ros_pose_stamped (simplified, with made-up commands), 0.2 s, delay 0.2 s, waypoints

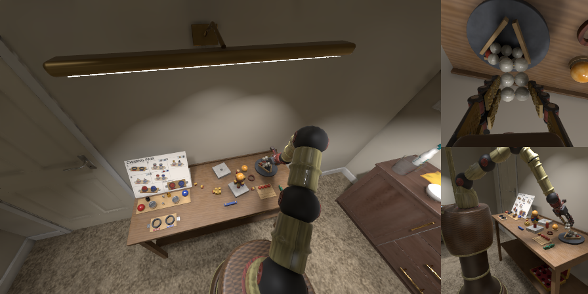R 719 -381 134, 62 -1 -79, -18 97 -15, 50. Camera 59 166 1059, 68 -17 -71, -24 -97 0
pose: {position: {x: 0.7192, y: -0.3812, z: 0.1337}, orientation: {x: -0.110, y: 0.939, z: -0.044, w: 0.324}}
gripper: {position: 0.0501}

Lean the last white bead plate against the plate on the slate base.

pose: {position: {x: 0.7173, y: -0.4138, z: 0.0977}, orientation: {x: 0.005, y: 0.939, z: -0.009, w: 0.343}}
gripper: {position: 0.0404}
